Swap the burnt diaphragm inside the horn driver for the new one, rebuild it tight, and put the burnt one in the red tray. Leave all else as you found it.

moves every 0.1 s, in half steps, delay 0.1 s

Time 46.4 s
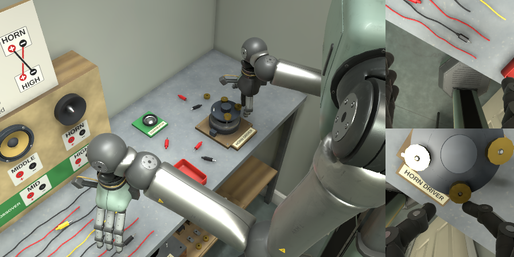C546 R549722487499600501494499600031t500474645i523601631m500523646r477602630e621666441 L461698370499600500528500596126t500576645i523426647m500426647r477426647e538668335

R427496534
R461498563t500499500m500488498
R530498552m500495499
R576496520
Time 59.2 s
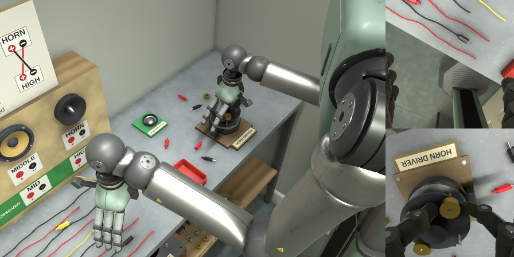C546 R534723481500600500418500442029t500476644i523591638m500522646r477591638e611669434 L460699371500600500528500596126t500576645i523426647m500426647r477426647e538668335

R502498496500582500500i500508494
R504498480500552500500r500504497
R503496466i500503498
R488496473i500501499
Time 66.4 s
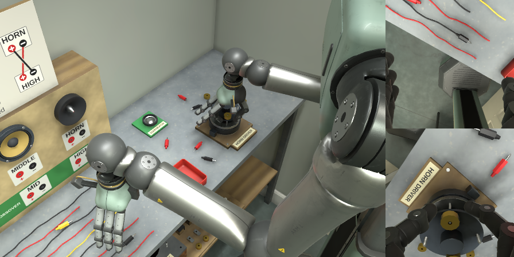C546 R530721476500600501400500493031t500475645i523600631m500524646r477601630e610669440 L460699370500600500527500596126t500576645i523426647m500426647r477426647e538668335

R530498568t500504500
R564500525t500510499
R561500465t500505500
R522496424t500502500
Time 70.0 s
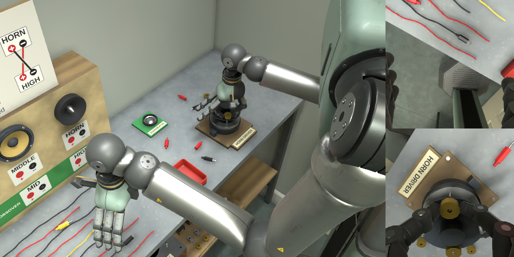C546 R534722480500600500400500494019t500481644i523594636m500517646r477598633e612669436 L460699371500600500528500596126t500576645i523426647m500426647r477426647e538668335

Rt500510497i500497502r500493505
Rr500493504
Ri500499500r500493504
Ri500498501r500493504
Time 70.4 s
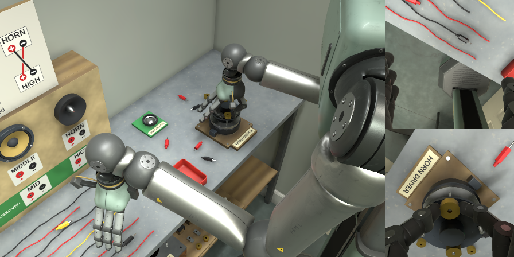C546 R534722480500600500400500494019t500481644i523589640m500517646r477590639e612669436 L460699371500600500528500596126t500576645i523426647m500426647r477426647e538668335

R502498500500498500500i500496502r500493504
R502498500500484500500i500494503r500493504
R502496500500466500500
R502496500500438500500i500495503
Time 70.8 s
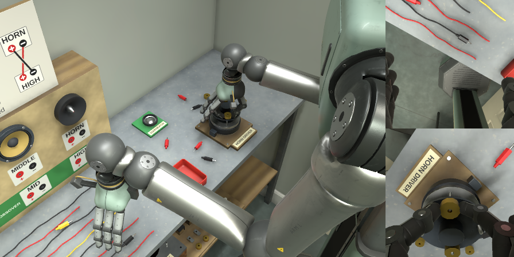C546 R534722480500600500401500489019t500481644i523586641m500517646r477582643e612669436 L460699371500600500528500596126t500576645i523426647m500426647r477426647e538668335

R502496500500416500500i500495502
R502492500500428500500
R500486500500454500500
R498470500500480500500i500498501
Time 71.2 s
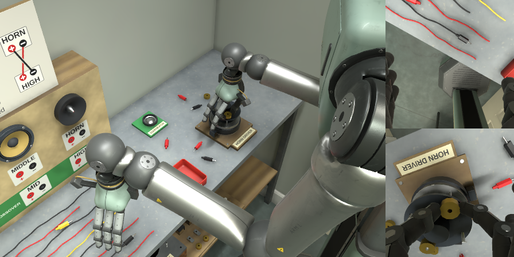C546 R534721480500600500419500441019t500481645i523579644m500517646r477579645e609669432 L460699371500600500528500596126t500576645i523426647m500426647r477426647e538668335

R494456497
R465460487500504500500
R434474477500506500500
R418506475500508500500
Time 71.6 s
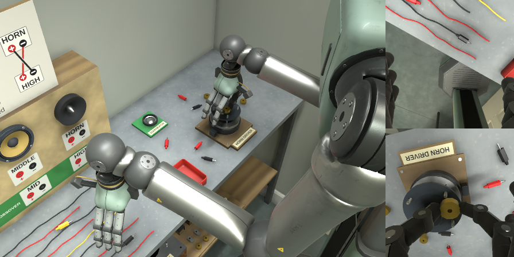C546 R528713479500600500424500435019t500481645i523578645m500517646r477579645e603670436 L460699370500600500528500596126t500576645i523426647m500426647r477426647e538668335

R413534473500508500500
R417552473500506500500
R422560475500506502500
R428568476500506502500
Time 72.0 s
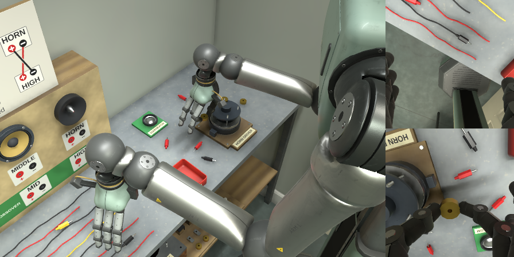C546 R511719474501600500421501439019t500481645i523578645m500517646r477579645e595672443 L460699371500600500528500596126t500576645i523426647m500426647r477426647e538668335

R436574479500506502500
R450574484498508502500
R465566489498506502500
R481554492500504502500
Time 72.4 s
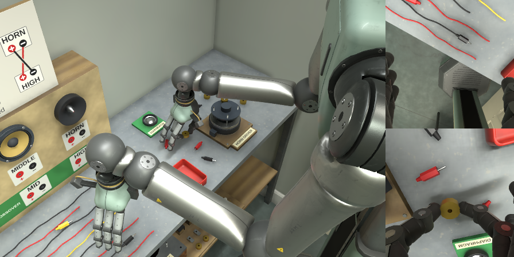C546 R497735469501600500418501443019t500481645i523578645m500517646r477579645e584671448 L460699371500600500528500596126t500576645i523426647m500426647r477426647e538668335

R496538496
R502522500
R502510500t500507498m500488496
Rt500503499m500496499
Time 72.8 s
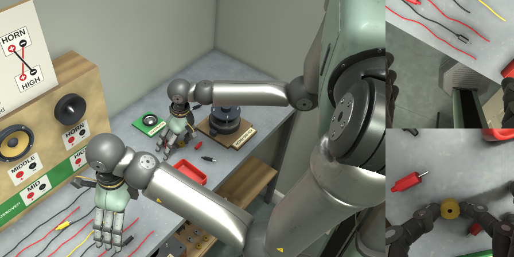C546 R494745468501600500417501444018t500481645i523578645m500517646r477579645e581671449 L460699371500600500528500596126t500576645i523426647m500426647r477426647e538669335

R502500500500498500500t500499500m500501500
hold
Rt500499500m500501500
Rt500499500m500501500
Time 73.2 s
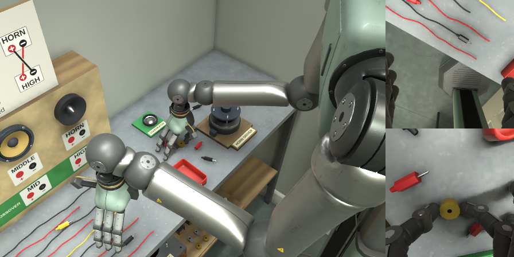C546 R494745468500600500417500444021t500480645i523578645m500519646r477579645e581671449 L460699370500600500528500596126t500576645i523426647m500426647r477426647e538668335

Rt500497500m500503500
Rt500493500i500508496m500507500r500508496
R504496500500502500500t500496500i500512494m500504500r500511494
R504480500500512500500t500493500i500514492m500507501r500512493
R504460502500524502500t500496500i500513491m500503500r500510493
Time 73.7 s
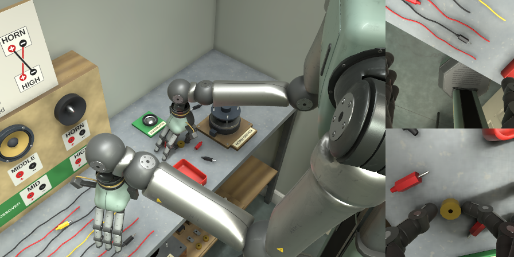C546 R494744468501600500416501445031t500475645i523586641m500524646r477587641e581671449 L460699371500600500528500596126t500576645i523426647m500426647r477426647e538669335

R508444503500532502500t500498500i500512491r500509493
R513434509500534500500i500510492r500510493
R521428516500536500500m500499500r500509493
R530428526500538500500i500504497
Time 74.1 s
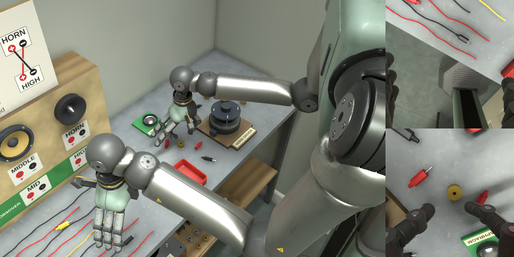C546 R496732470500600500406500467036t500472645i523599632m500526646r477598633e584671448 L460699370500600500528500596126t500576645i523426647m500426647r477426647e538669335

R541438533500536498500i500503498
R545446538500536498500
R552456544500536500500
R556462549500536500500
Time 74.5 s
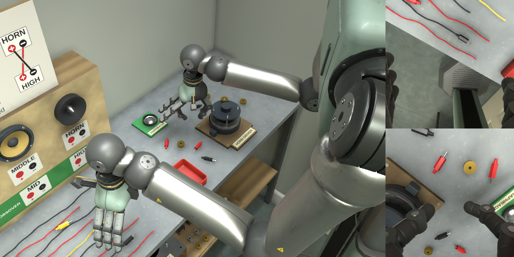C546 R505719478500600500400500495035t500472645i523603629m500525646r477602629e589671449 L460699371500600500528500596126t500576645i523426647m500426647r477426647e538668335

R560472549500536500500e531498513
R561478551500538500500e531498513
R561486553500536500500e527498506
R561492551500536498500e524498500
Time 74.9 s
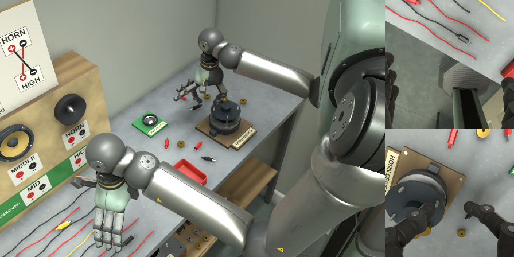C546 R518713489499600500403499523035t500472645i523603629m500525646r477602629e596671450 L460699371500600500528500596126t500576645i523426647m500426647r477426647e538668335

R556498547502536498500
R550504542502536500500
R541510533500532500500
R528512522500526500500
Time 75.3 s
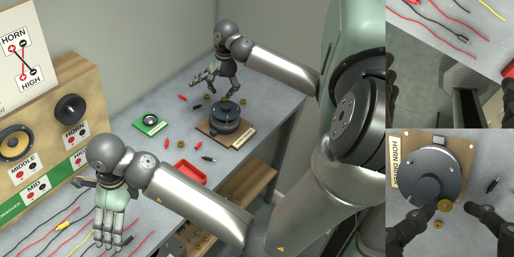C546 R530714500500600499414500551035t500472645i523603629m500525646r477602629e602671449 L460699371500600500528500596126t500576645i523426647m500426647r477426647e538668335

R515508511502516500500
hold
hold
R502502498
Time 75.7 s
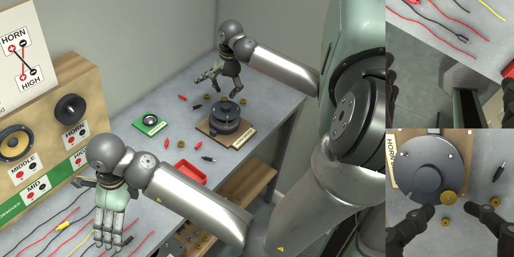C546 R532715502500600500418500557035t500472645i523603629m500525646r477602629e602671449 L460699371500600500528500596126t500576645i523426647m500426647r477426647e538668335

R502516498500498500500
R502530496
R502532496
R502526496
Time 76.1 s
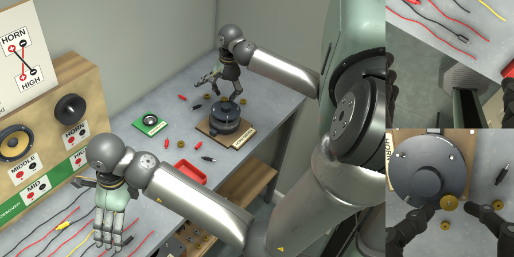C546 R532721501500600500417500556035t500472645i523603629m500525646r477602629e602671446 L460699371500600500528500596126t500576645i523426647m500426647r477426647e538668335

R502514498
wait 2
Rt500501500
Rt500505500m500496500
Rt500508500
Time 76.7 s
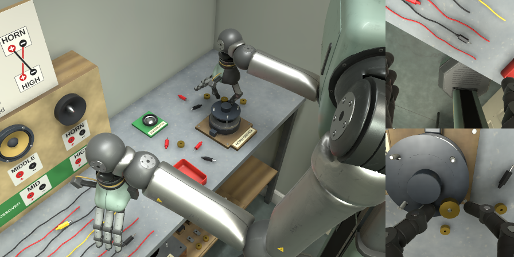C546 R532722501500600500417500556034t500473645i523603629m500525646r477602629e602671446 L460699371500600500528500596126t500576645i523426647m500426647r477426647e538668335

Rt500504500
Rt500504500m500496500
Rt500504500m500496500
hold
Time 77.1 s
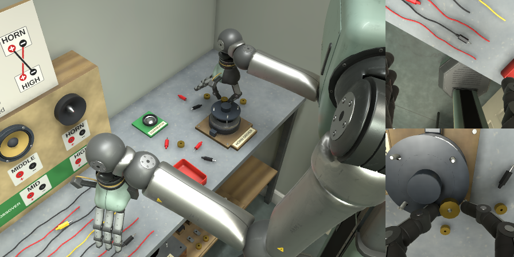C546 R532722501500600500417500556025t500478645i523603629m500521646r477602629e602671446 L460699371500600500528500596126t500576645i523426647m500426647r477426647e538668335

Rt500501500m500500501
Rt500506498i500498502m500490497r500499501
Rt500513494i500495505m500479491r500496504
Rt500518492i500494505m500473487r500492506
Ri500493505r500492506
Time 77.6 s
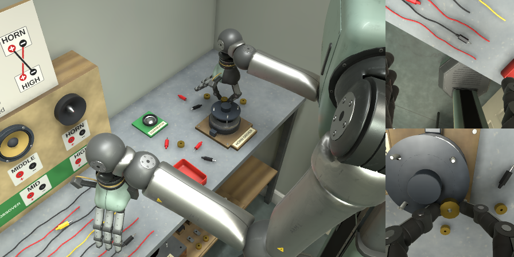C546 R532723501500600500417500556019t500480644i523600632m500518646r477600631e602671446 L460699371500600500528500596126t500576645i523426647m500426647r477426647e538668335

Rt500518493i500494505m500474488r500494505
Ri500493505r500493504
Ri500493504r500493504
R502498500500496500500i500493504r500493504
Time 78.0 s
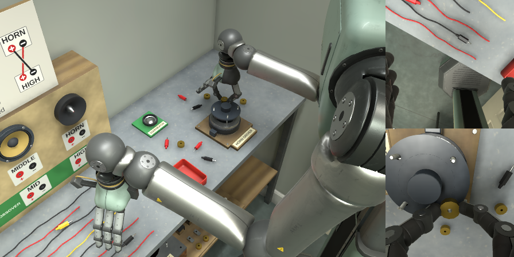C546 R532723501500600500417500556018t500481644i523592638m500517645r477591638e602671446 L460699371500600500528500596126t500576645i523426647m500426647r477426647e538668335

R502498500500470500500i500493504r500493504
R502498500500440500500i500493504r500493504
R502498500500418500500i500493504r500493504
R500498500500412498500i500494503r500494503
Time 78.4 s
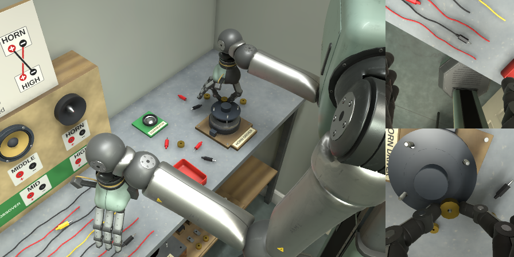C546 R532723501500600500404500528018t500481644i523584642m500517645r477583643e601671444 L460699371500600500528500596126t500576645i523426647m500426647r477426647e538668335

R500498500500442500500
hold
R500498500500498500500i500498501r500498501
hold
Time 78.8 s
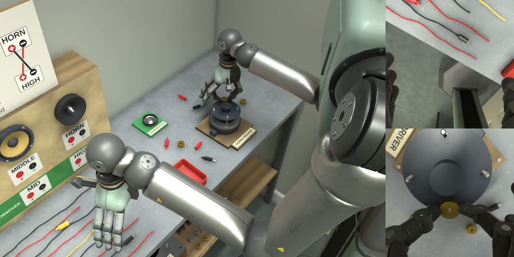C546 R532723501500600500400500493018t500481644i523579644m500517645r477579645e599671441 L460699371500600500528500596126t500576645i523426647m500426647r477426647e538668335

Rt500514495m500480492r500499500
Rt500505499i500501500m500493498r500501500
Rt500499500m500501500
hold
Rm500501500
Rt500500499
Rt500498500m500502500
R502498498m500503500
Rt500498500m500502500
hold
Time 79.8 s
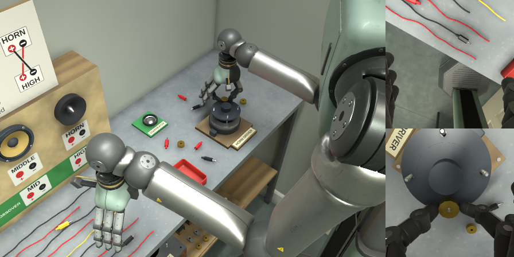C546 R532722501500600500400500493026t500477645i523580645m500521646r477579645e599671442 L460699371500600500528500596126t500576645i523426647m500426647r477426647e538668335

R504498496i500505497r500505497
R505496484i500511493m500501500r500512493
R502496472t500499500i500513492m500502500r500517489
R490496473i500513491r500516489
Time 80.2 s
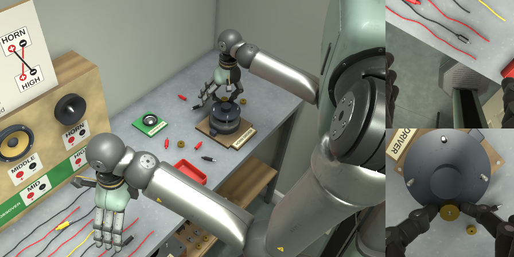C546 R532722499500600500400500493027t500476645i523586641m500521646r477586641e600671441 L460699371500600500528500596126t500576645i523426647m500426647r477426647e538668335

R477498490i500512491r500513491
R479498532i500510492r500508494
R493498565i500507495r500505496
R523496558m500501501
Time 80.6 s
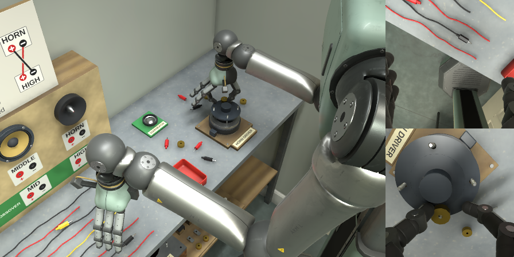C546 R529722500501600499400501494036t500469646i523599632m500523646r477601631e598671443 L460699370500600500528500596126t500576645i523426647m500426647r477426647e538668335

R548500520t500507499
R545500466t500503500
R518496432t500501500i500500499
R475498438m500496499
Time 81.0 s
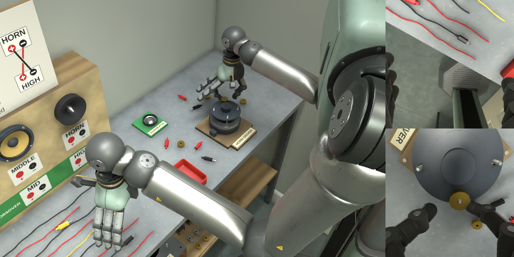C546 R536722500500600500400500493037t500475645i523602630m500530648r477602630e602671439 L460699371500600500527500596126t500576645i523426647m500426647r477426647e538668335

R444500475i500501499m500492498
R449500534i500504496m500497499
R482500576500500500500i500504496m500499500
R530496566
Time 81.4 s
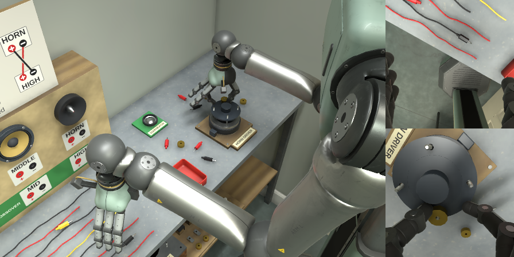C546 R528722500502600499400502494039t500466646i523600631m500523646r477602630e598671444 L460699370500600500528500596126t500576645i523426647m500426647r477426647e538668335

R566498525t500511498i500504497
R561498463t500505499
R522496422t500502500
R470500428i500501499
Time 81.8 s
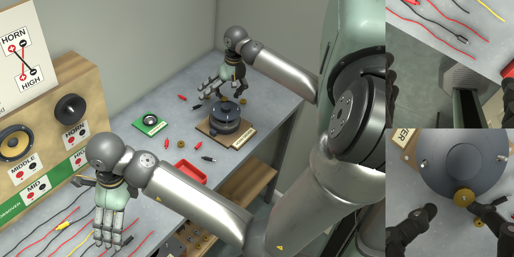C546 R537722503499600501400499494041t500475645i523602629m500534649r477602629e600671440 L460699371500600500527500596126t500576645i523426647m500426647r477426647e538668335

R436498473t500499500m500488497
R443498537m500496499
R480500576m500499500
R530498568t500505499
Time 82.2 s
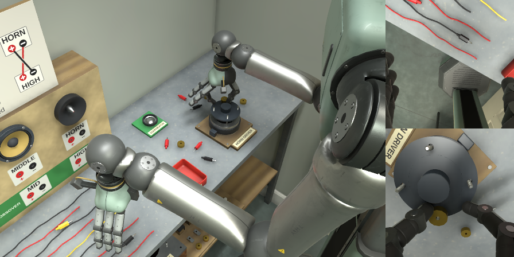C546 R529722500502600500400502494039t500466646i523603629m500523646r477602629e598671443 L460699370500600500528500596126t500576645i523426647m500426647r477426647e538668335

R566500523t500510498
R559500461t500505499
R522496424t500502500
R470500428
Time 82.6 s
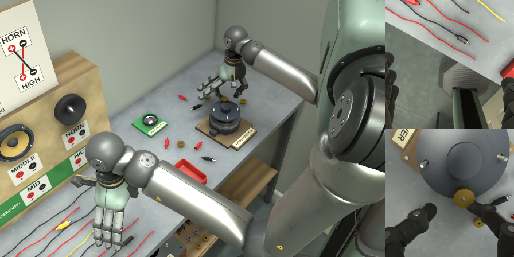C546 R537722503499600501400499494041t500475644i523603629m500534649r477602629e600671439 L460699371500600500528500596126t500576645i523426647m500426647r477426647e538668335

R436498473m500488497
R443498537m500496499
R482500576m500499500
R530498568
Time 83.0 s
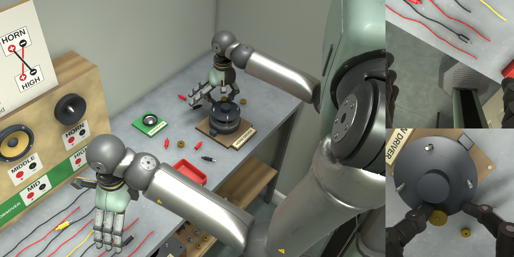C546 R529722500502600500400502494038t500466646i523603629m500523646r477602629e598671443 L460699370500600500528500596126t500576645i523426647m500426647r477426647e538668335

R564500523t500510498
R561500463t500504499e551496458
R523496422
R472500428
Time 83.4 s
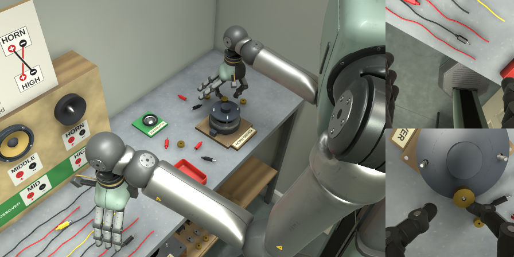C546 R537722500500600500400500494040t500475645i523603629m500534649r477602629e603671438 L460699371500600500527500596126t500576645i523426647m500426647r477426647e538668335

R436498473m500488497
R441498537m500496499
R480500576
R530498570m500501500
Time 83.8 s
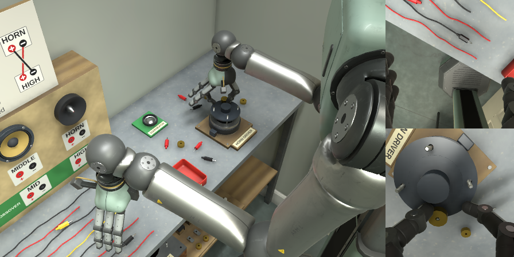C546 R529722500502600499400502494038t500466646i523603629m500523646r477602629e598671444 L460699370500600500528500596126t500576645i523426647m500426647r477426647e538668335

R564500525t500510498
R559500461t500504499
R523496422t500501500
R472498428m500495499
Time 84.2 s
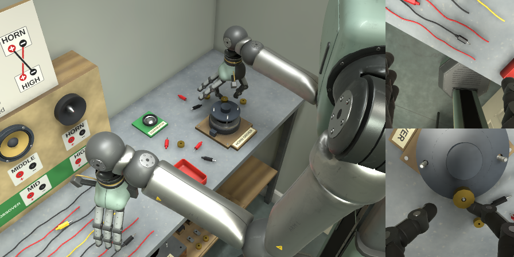C546 R537722503499600501400499494041t500475644i523603629m500534648r477602629e600671440 L460699371500600500528500596126t500576645i523426647m500426647r477426647e538668335

R438498473m500488498
R443498537m500496500
R480502576
R530498568
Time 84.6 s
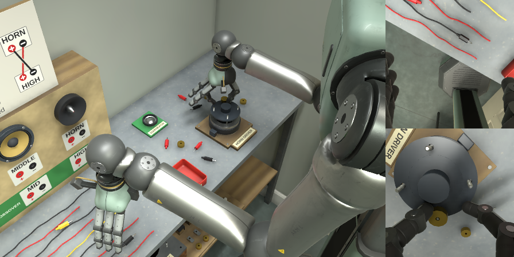C546 R529722500502600500400502494039t500466646i523603629m500523646r477602629e598671443 L460699370500600500528500596126t500576645i523426647m500426647r477426647e538668335

R566500523t500510498
R561498463t500505499
R528496423t500502500
R490500433
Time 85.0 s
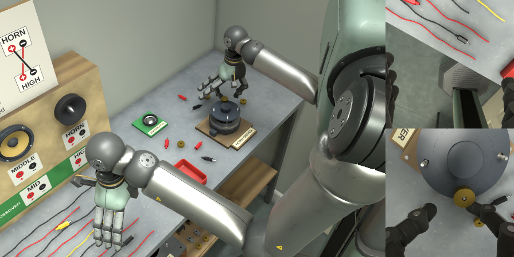C546 R537722503499600501400499494041t500475645i523603629m500534649r477602629e600671439 L460699371500600500528500596126t500576645i523426647m500426647r477426647e538668335

R472500478m500487497
R472498502m500495499
R488500505m500499500
hold
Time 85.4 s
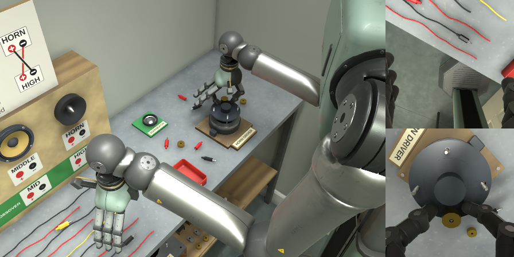C546 R533722497500600500400500493030t500475645i523603629m500523646r477602629e602671440 L460699370500600500528500596126t500576645i523426647m500426647r477426647e538668335

hold
hold
hold
R502498498
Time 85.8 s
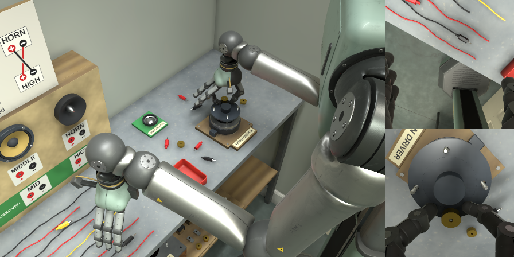C546 R533722497500600500400500493030t500475645i523603629m500523647r477602629e601671439 L460699370500600500528500596126t500576645i523426647m500426647r477426647e538668335

hold
hold
hold
R481498492
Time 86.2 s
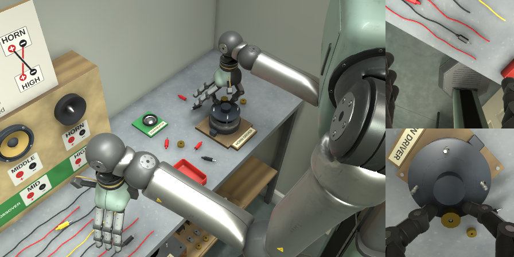C546 R533722497500600500400500493030t500475645i523603629m500523647r477602629e601671439 L460699371500600500528500596126t500576645i523426647m500426647r477426647e538668335

R463498493
R471498533
R494500571500502502500
R532496570
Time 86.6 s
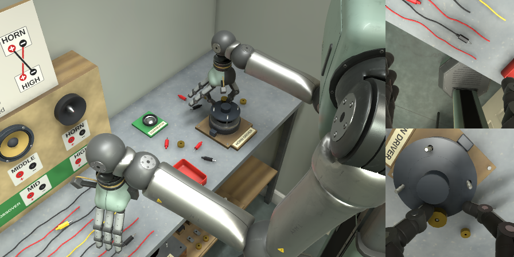C546 R529722500501600499400501494038t500467646i523603629m500523647r477602629e598671443 L460699370500600500528500596126t500576645i523426647m500426647r477426647e538668335

R564500525500498502500t500510498
R557500465t500504499
R522498424
R472500428
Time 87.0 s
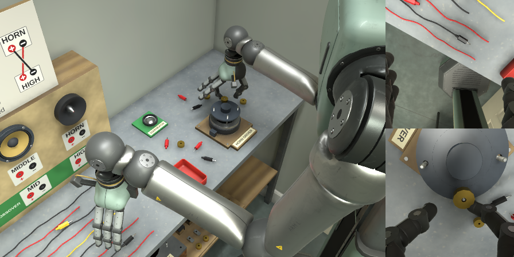C546 R537722500499600500400499494040t500475645i523603629m500533649r477602629e602671437 L460699371500600500527500596126t500576645i523426647m500426647r477426647e538668335

R437498471m500488497
R443498535m500496499
R480500576
R530496568m500501500
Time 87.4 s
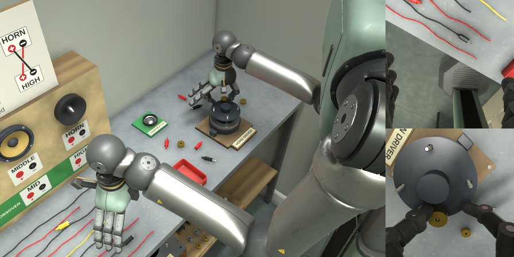C546 R529722500501600499400501494038t500467646i523603629m500523646r477602629e598671442 L460699370500600500528500596126t500576645i523426647m500426647r477426647e538668335

R564500525t500510498
R561500461t500505499
R523496422t500502500
R472500428m500494499
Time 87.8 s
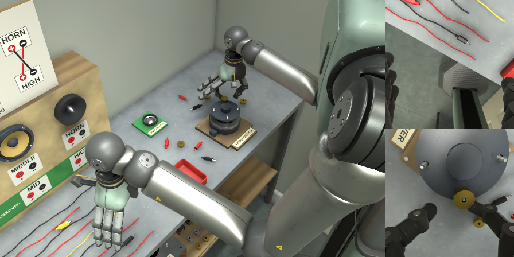C546 R537722502499600501400499494041t500475645i523603629m500535648r477602629e599671438 L460699371500600500528500596126t500576645i523426647m500426647r477426647e538668335

R436498475t500499500m500488498
R443498537m500496500
R480500576
R532498570t500504499
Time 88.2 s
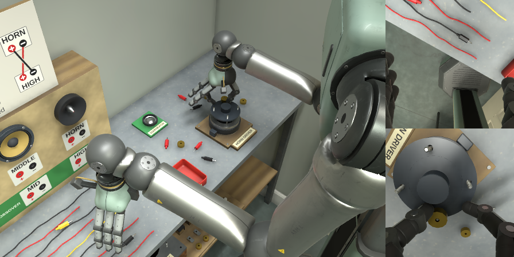C546 R528722500501600499400501494039t500466646i523603629m500523646r477602629e597671442 L460699370500600500528500596126t500576645i523426647m500426647r477426647e538668335

R564500525t500510499
R559500461t500505500
R527496421t500502500
R492498434
